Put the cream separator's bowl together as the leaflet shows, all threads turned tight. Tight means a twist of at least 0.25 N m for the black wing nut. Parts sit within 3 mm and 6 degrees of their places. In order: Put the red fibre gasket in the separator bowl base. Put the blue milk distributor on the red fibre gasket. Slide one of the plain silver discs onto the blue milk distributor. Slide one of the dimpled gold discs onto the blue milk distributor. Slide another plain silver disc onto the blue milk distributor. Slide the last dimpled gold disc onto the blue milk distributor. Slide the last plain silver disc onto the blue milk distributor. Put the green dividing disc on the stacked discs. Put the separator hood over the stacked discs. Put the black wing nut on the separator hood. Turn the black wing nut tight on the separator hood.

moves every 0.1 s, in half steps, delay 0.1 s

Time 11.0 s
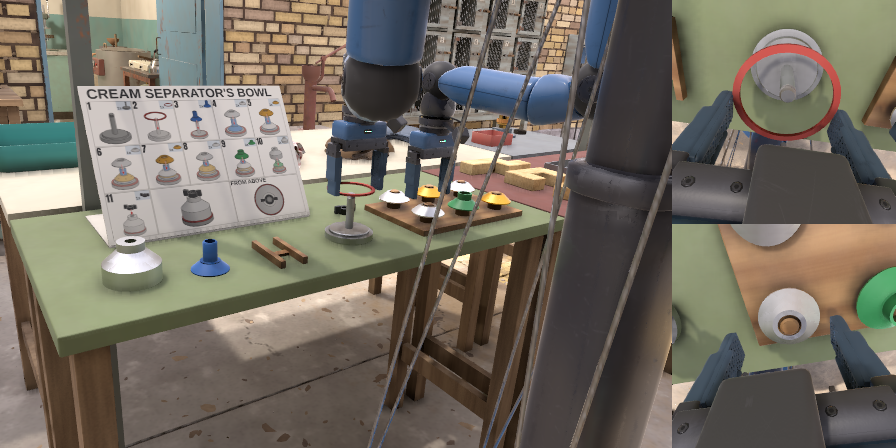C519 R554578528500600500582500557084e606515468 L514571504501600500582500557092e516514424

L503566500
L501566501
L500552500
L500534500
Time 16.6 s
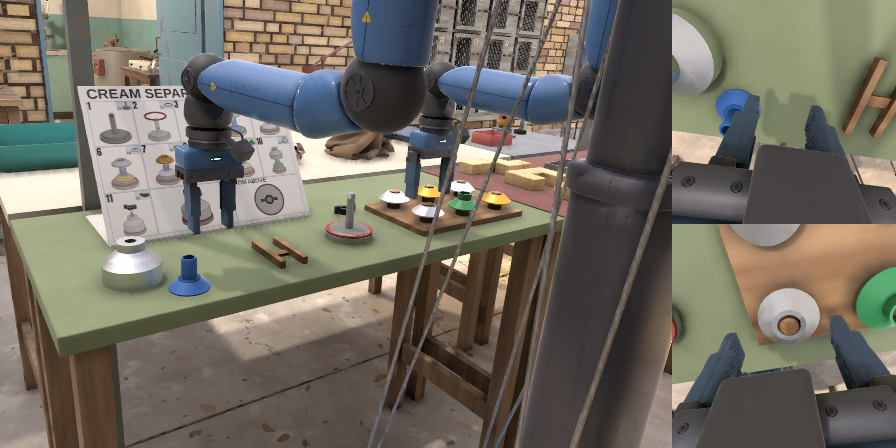C519 R554578528500600500582500557084e606515468 L454578460500600500582500557046e515515409

L492498471
L485496440
L481494419
L480494410
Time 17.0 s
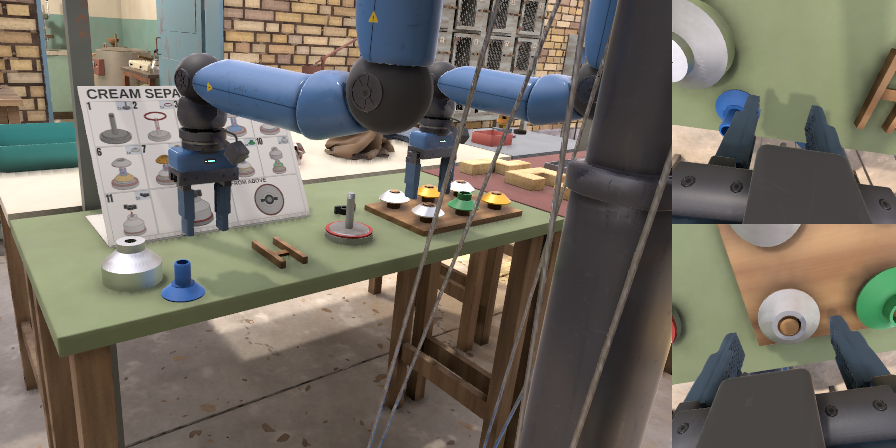C519 R554578529500600500582500557084e606515468 L453578454500600500582500557046e518515407

L482500426
L489508448
L494506475
hold
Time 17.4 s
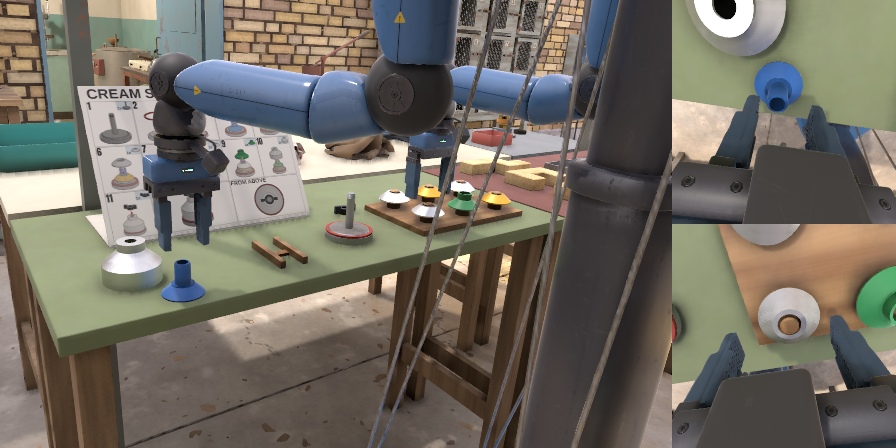C519 R554578528500600500582500557084e606515468 L449578438500600500582500557046e522515406

hold
L500500500
L500504500
L500522500
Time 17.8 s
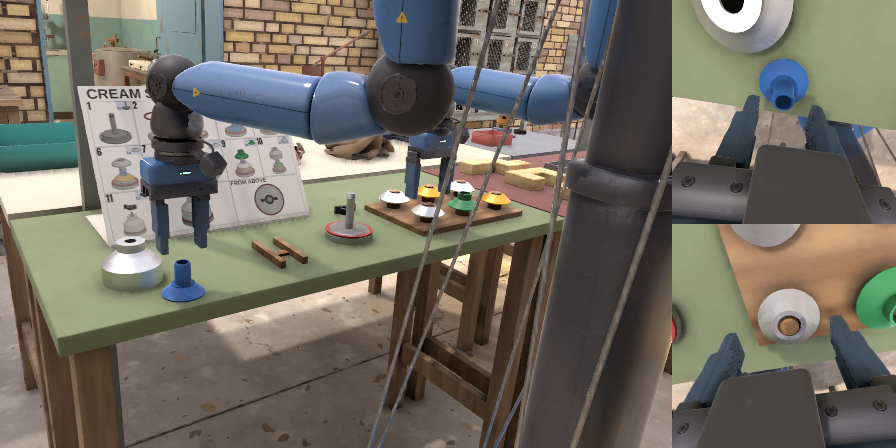C519 R554578529500600500582500557084e606515468 L449578437500600500582500557046e522515406

L500538500
L500540500
L500532500
L500524500
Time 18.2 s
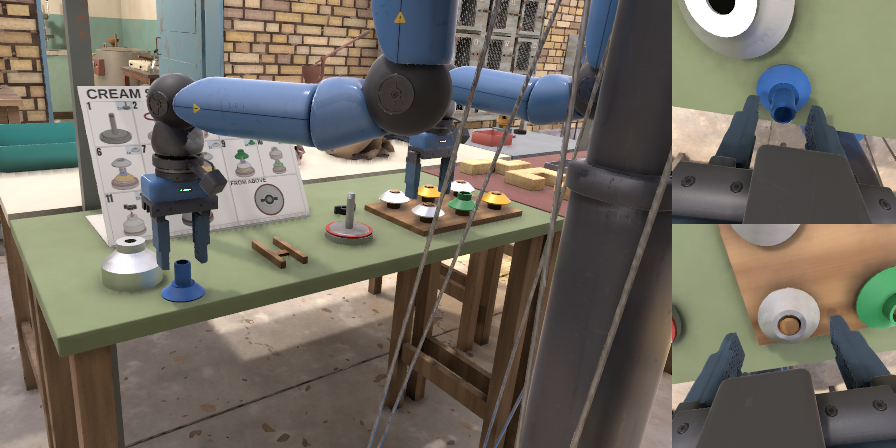C519 R554578528500600500582500557084e606515468 L449585437500600500582500557046e522515406

L500516500
L500508500
hold
hold
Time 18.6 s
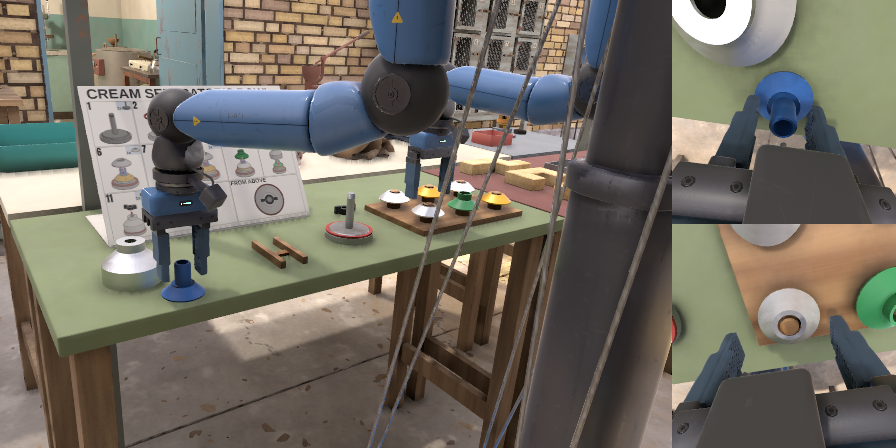C519 R554578528500600500582500557084e606515468 L449589437500600500582500557046e521515407

L500500500500500500468
hold
hold
hold
hold
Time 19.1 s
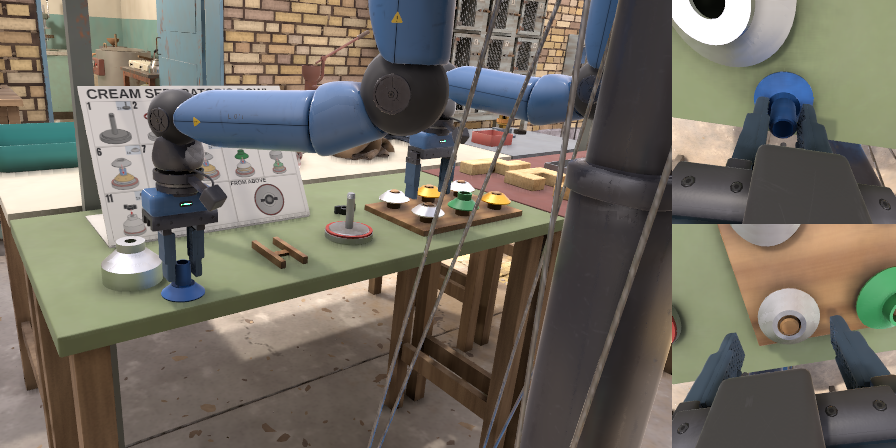C519 R554578528500600500582500557084e606515468 L449589437500600500582500557024e521515407

hold
L500494500
L500468500
L503438500
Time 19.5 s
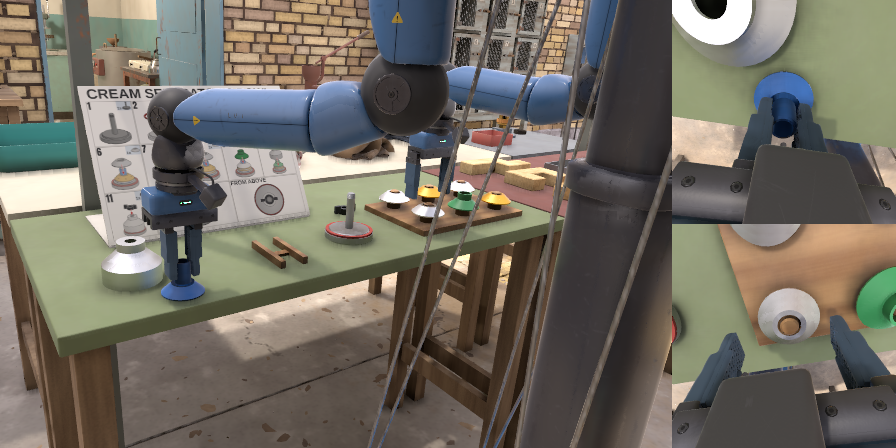C519 R554578528500600500582500557084e606515468 L449588437500600500582500557023e521515407

L504416504
L510406512
L528414529
L545434548
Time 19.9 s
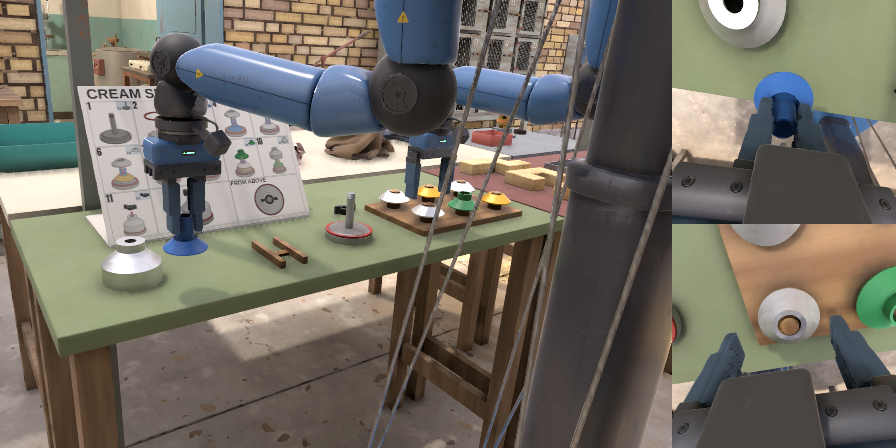C519 R554578528500600500582500557084e606515468 L451569439500600500582500557023e523514406

L558462563
L566484573
L570496577
L572500576
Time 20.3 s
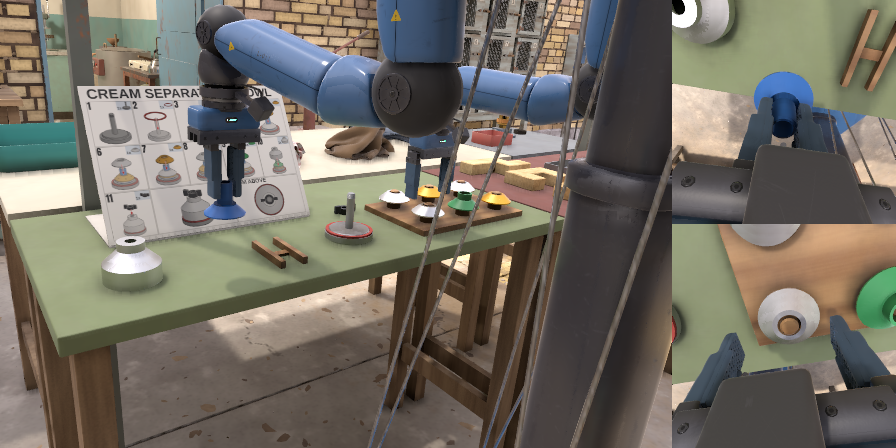C519 R554578528500600500582500557084e606515468 L464561454499600499582501557023e524514402

L572500576
L570500577
L570502577
L570502577
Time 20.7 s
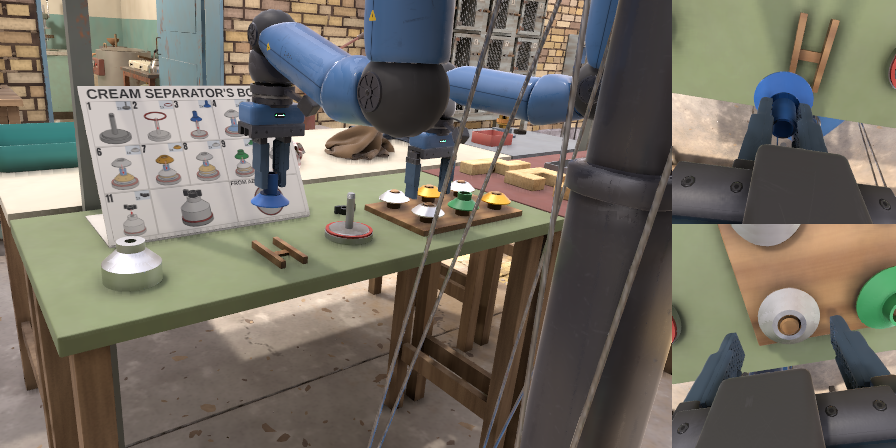C519 R554578528500600500582500557084e606515468 L479561470499600499582501557023e520514402

L572500578
L572500578
L572500576
L572500576
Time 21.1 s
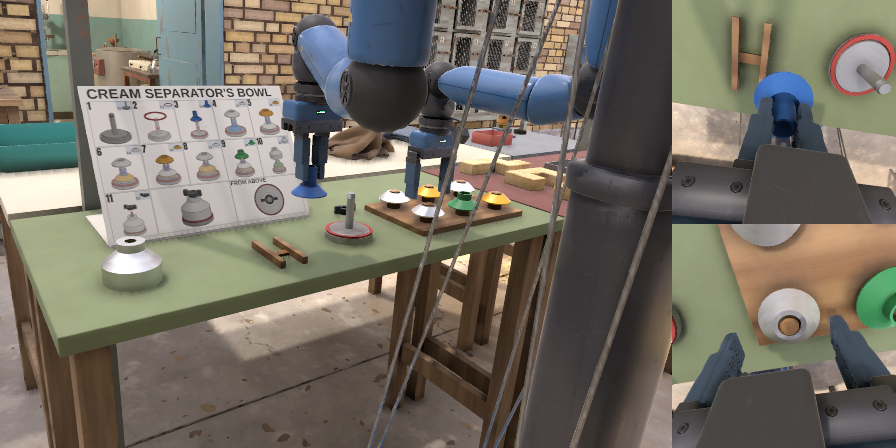C519 R554578528500600500582500557084e606515468 L495561487500600499582501557023e516515410

L572500578
L567502574
L551512556
L532520536
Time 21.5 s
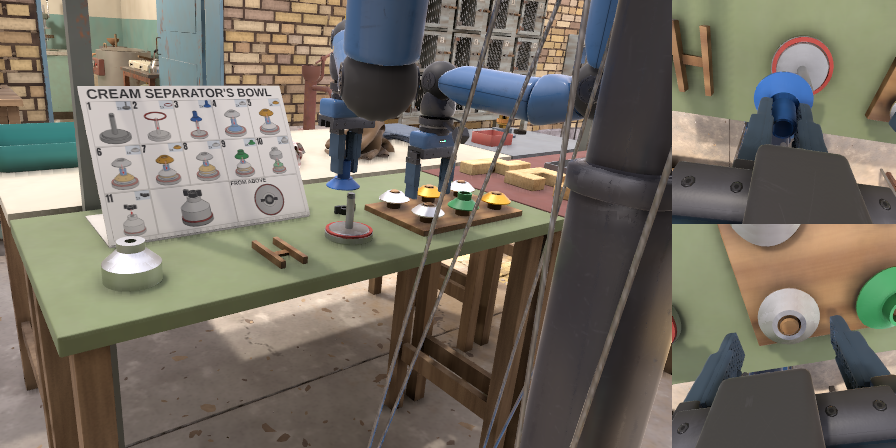C519 R554578529500600500582500557084e606515468 L509562504500600499582501557023e515514423

L515514517
hold
hold
hold
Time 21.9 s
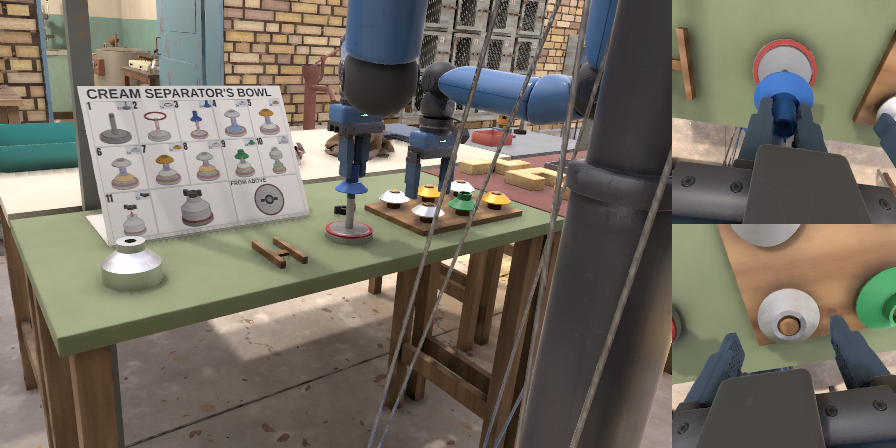C519 R554578528500600500582500557084e606515468 L512564507500600500582500557023e515513427

R506520503 L501510501
R509538505 L501520501
R507538504 L501528501
R504530501 L500534500
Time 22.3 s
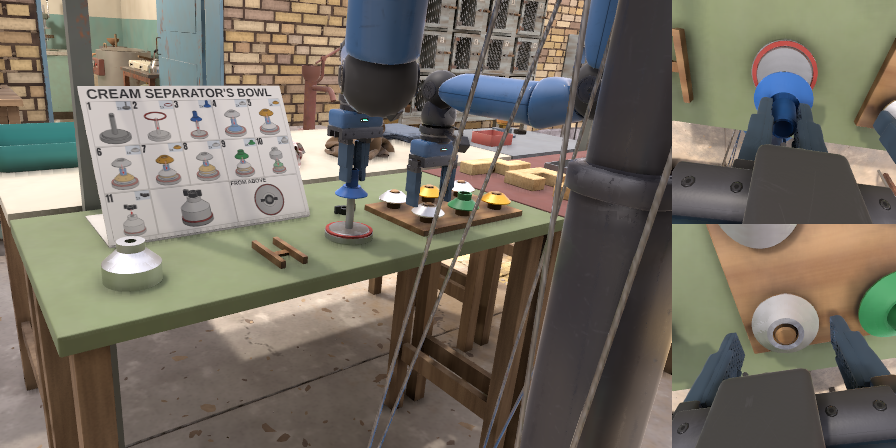C519 R555583529500600500582500557084e606515468 L512568507500600500582500557023e515513427

R500524500 L500544500
R499516499 L500552500
R499508499 L500550500
R500502500 L500540500
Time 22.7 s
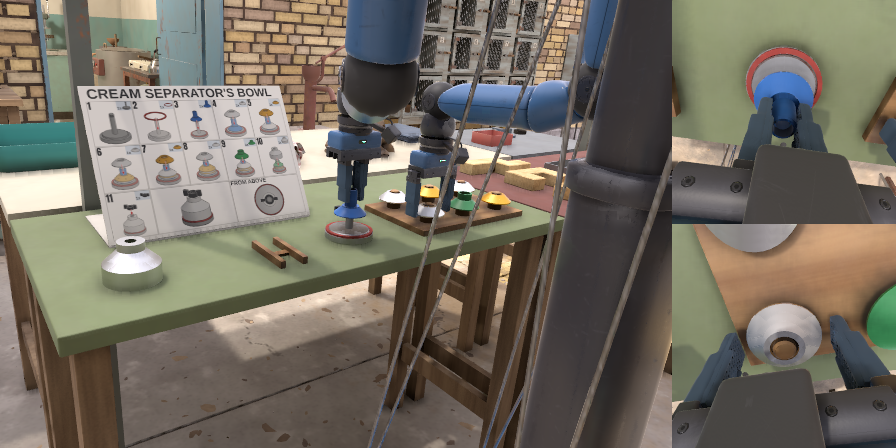C519 R555588529500600500582500557084e605515469 L512578507500600499582500557023e515513428

L500526500
L500516500
L501508499
L500502500
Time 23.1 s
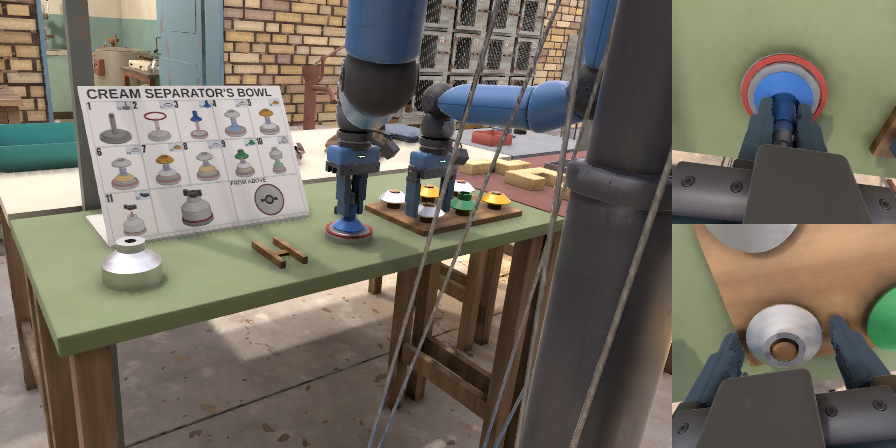C519 R555588529500600500582500557084e605515469 L512584507500600500582500557023e515513428

hold
R500500500500500500480 L500500500500500500523
hold
hold
hold
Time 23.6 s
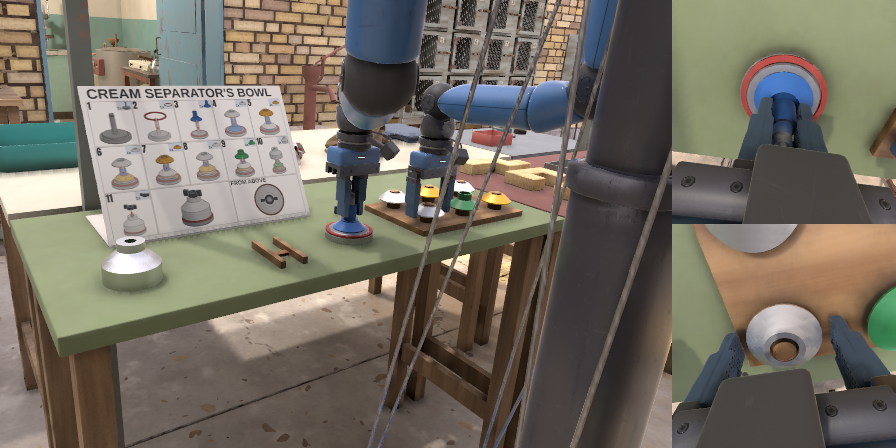C519 R555588529500600500582500557084e605515469 L512584507500600500582500557030e515513428

hold
hold
hold
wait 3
R499466499 L499468499
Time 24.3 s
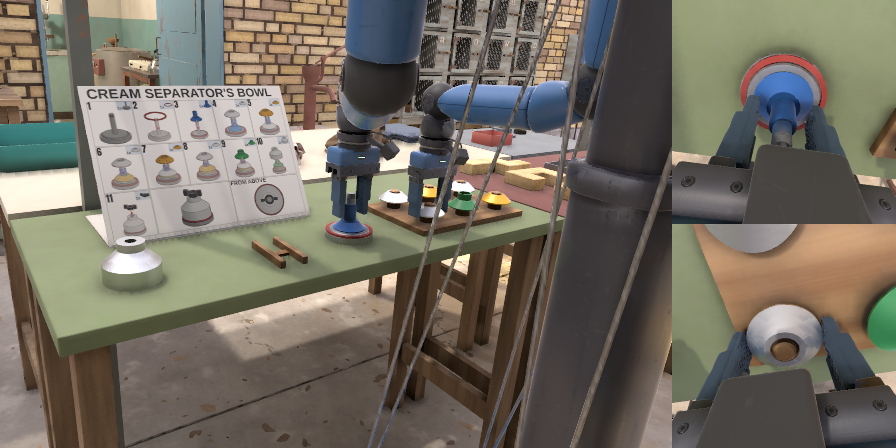C519 R555588529500600500582500557069e605515469 L512584507500600500582500557046e515513428

R491432495 L496436496500500500518
R474420484 L475432482
R451424473 L451444465
R428448463 L432470450
